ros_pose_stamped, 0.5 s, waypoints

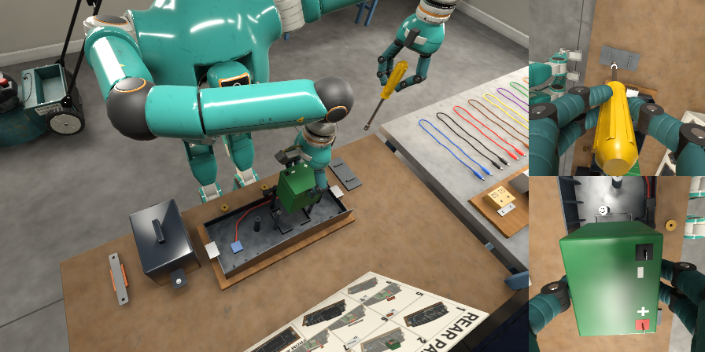R 464 39 231, -1 0 -100, -100 1 1, 63, tips 0 -42 145, 12 38 147, -12 38 147. L 392 318 363, 0 0 -100, 99 16 0, 13, tips 0 16 145, 12 -12 145, -12 -16 146. Base. Camera 704 -228 742, -46 31 -83, 47 88 6
right_pose: {position: {x: 0.4643, y: 0.0386, z: 0.2314}, orientation: {x: 0.704, y: -0.710, z: -0.005, w: 0.005}}
right_gripper: {position: 0.0631}
right_thumb: {thumb_x: 0.0000, thumb_y: -0.0422, thumb_z: 0.1451}
right_index: {index_x: 0.0115, index_y: 0.0380, index_z: 0.1468}
right_middle: {middle_x: -0.0115, middle_y: 0.0380, middle_z: 0.1467}
left_pose: {position: {x: 0.3917, y: 0.3183, z: 0.3632}, orientation: {x: -0.646, y: -0.763, z: 0.002, w: 0.000}}
left_gripper: {position: 0.0130}
left_thumb: {thumb_x: 0.0000, thumb_y: 0.0161, thumb_z: 0.1449}
left_index: {index_x: 0.0115, index_y: -0.0118, index_z: 0.1447}
left_middle: {middle_x: -0.0115, middle_y: -0.0164, middle_z: 0.1455}
base: {forward: 0.0000, left: 0.0000, turn_left: 0.000}

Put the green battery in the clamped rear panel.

right_pose: {position: {x: 0.4633, y: 0.0369, z: 0.1543}, orientation: {x: 0.703, y: -0.711, z: -0.003, w: 0.006}}
right_gripper: {position: 0.0480}
right_thumb: {thumb_x: 0.0000, thumb_y: -0.0028, thumb_z: 0.1330}
right_index: {index_x: 0.0115, index_y: 0.0033, index_z: 0.1373}
right_middle: {middle_x: -0.0115, middle_y: 0.0043, middle_z: 0.1373}
left_pose: {position: {x: 0.3905, y: 0.3169, z: 0.3648}, orientation: {x: -0.646, y: -0.764, z: 0.003, w: -0.003}}
left_gripper: {position: 0.0000}
left_thumb: {thumb_x: 0.0000, thumb_y: -0.0030, thumb_z: 0.1359}
left_index: {index_x: 0.0115, index_y: -0.0005, index_z: 0.1402}
left_middle: {middle_x: -0.0115, middle_y: 0.0036, middle_z: 0.1365}
base: {forward: 0.0001, left: -0.0002, turn_left: 0.000}
